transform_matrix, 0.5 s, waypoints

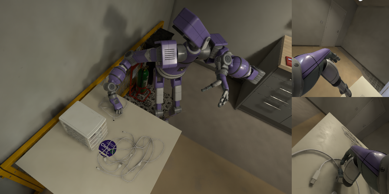R 174 -522 3, 14 -12 -98, 88 46 7, 6, tips 17 32 106, 18 62 108, 6 43 74, -10 41 66. L 467 -56 499, 34 -75 -57, -92 -40 -1, 96, tips 15 12 123, 21 -106 124, 4 -106 125, -13 -107 122. Camera 902 -626 1231, -54 24 -80, 25 96 12
right matrix: -0.444 0.885 0.141 0.174 0.880 0.460 -0.119 -0.522 -0.170 0.071 -0.983 0.003; gripper: 0.006; thumb: 0.017 0.032 0.106; index: 0.018 0.062 0.108; middle: 0.006 0.043 0.074; ring: -0.010 0.041 0.066
left matrix: 0.218 -0.917 0.335 0.467 -0.527 -0.399 -0.750 -0.056 0.822 -0.013 -0.570 0.499; gripper: 0.096; thumb: 0.015 0.012 0.123; index: 0.021 -0.106 0.124; middle: 0.004 -0.106 0.125; ring: -0.013 -0.107 0.122

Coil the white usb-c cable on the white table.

right matrix: -0.443 0.885 0.140 0.174 0.880 0.460 -0.120 -0.523 -0.171 0.070 -0.983 -0.002; gripper: 0.005; index: 0.018 0.060 0.108
